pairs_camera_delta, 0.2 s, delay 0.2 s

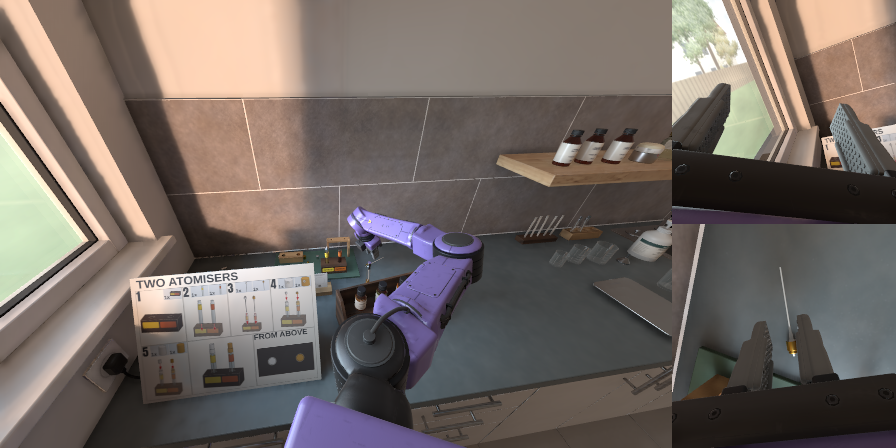R 147 116 899, 30 62 73, 57 50 -66, 25. L -321 127 -96, -29 -69 66, 78 22 58, 94. Base. Head -75 33. Camera 648, 0 -84 -54

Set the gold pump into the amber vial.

R: position x=-23 y=+30 z=+3 rotation rx=+1.8 ry=+5.9 rz=-6.8 | L: position x=+0 y=-1 z=+1 rotation rx=-0.1 ry=+0.1 rz=-0.1 | base forward=+0 left=+0 turn_left=+0.0
